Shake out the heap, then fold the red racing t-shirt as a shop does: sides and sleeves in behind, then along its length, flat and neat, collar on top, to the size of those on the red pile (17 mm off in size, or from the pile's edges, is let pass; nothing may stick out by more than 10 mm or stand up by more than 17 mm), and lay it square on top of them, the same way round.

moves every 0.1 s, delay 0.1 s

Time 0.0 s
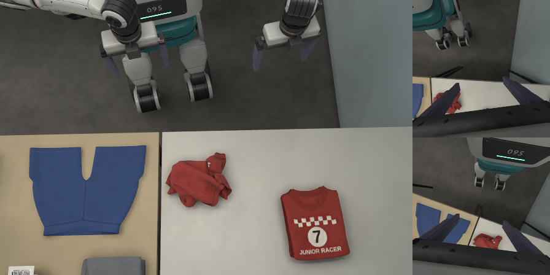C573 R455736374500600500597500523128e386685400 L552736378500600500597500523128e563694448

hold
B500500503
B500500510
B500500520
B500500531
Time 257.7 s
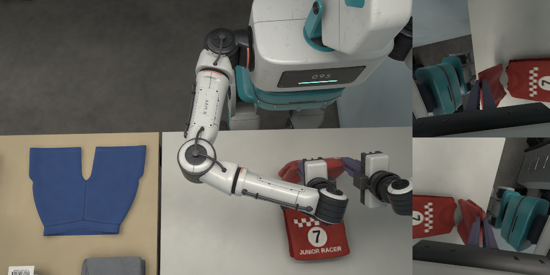C573 R567755305502586550490450586008e496706299 L598755308488587549507550413007e668697317

R501504486 L502504486e494499497
R502505484 L502505484
R502505484 L501504483
R502504484499500500500 L502504483
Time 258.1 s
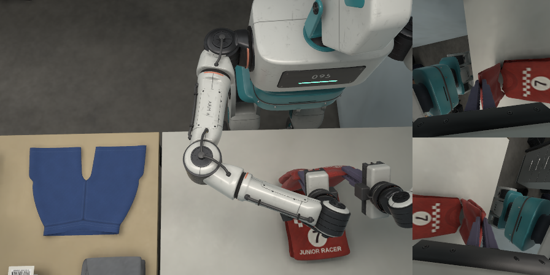C573 R568757298502586551490450586008e500707298 L598757301488586549507550414007e665697315

R501504483 L502504483499500500500
R501505483499500500500e509498499 L502505484
R502505483 L502505484499500500500
R502505483498500500500 L502505484
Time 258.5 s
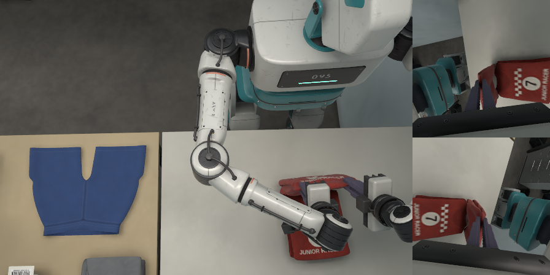C573 R568759291502587550489451586008e504707297 L599759294488587548507549413007e662699313

R502507484 L501507484498500499500
R502508485498500500500 L501508484
R501509485498500500500 L502509485498500500500
R501510485498500500500 L502510486498500500500
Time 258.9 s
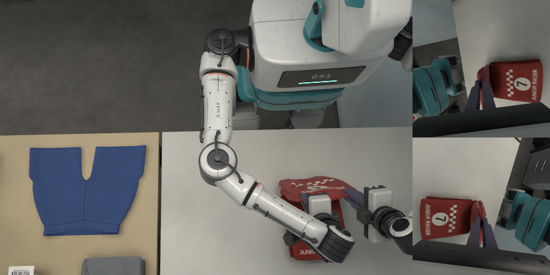C573 R569763284502588547490453588008e508708297 L600763287489588546507547412007e659701311

R502510486498500499500 L502510486498500500500e493501497
R502510486498500499500 L502510485498499500500
R501511486498500500500 L501510485497499500500
R502511486498500500500 L501512487498500499500
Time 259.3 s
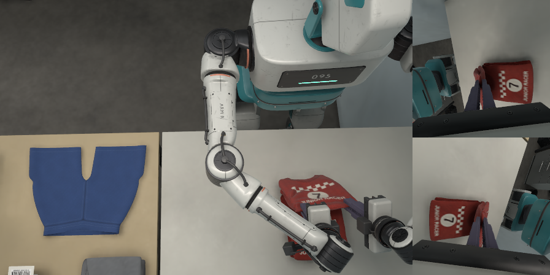C573 R570767277502589545489456589008e512710297 L600767280488590543508544411007e656703310

R502511487498500500500 L501512487498500499500
R501512487497500500500 L502511487498500500500
R501512487497500500500 L502511487498500500500
R501512486497500500500 L501512487497500500500
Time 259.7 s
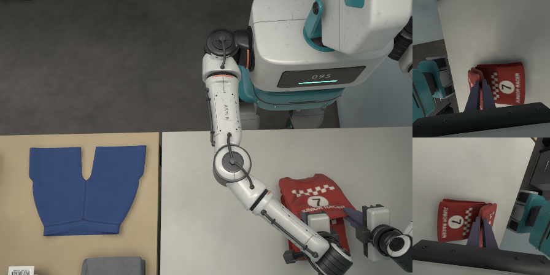C573 R570773271502591542489459590008e516712297 L601773275489591541508542409007e652706308

R502512487497500499500 L501513487497500499500
R502512487497500499500 L501512487497500499500
R501512487497500500500 L501512487497500500500
R501512487497500500500 L502512487497500500500
